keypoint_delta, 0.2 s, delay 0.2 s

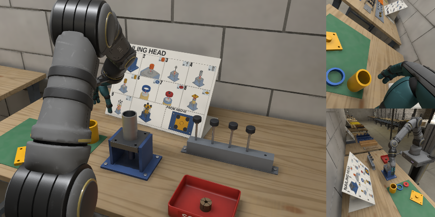R -187 435 838, 0 100 -1, -65 1 76, 70, tips 13 -2 105, 20 80 106, 6 81 106. Base. Camera 605, 0 47 88, 100 0 0

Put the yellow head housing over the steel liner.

R443569544510500506490498500t500500500i500500500m500500500 B500500500
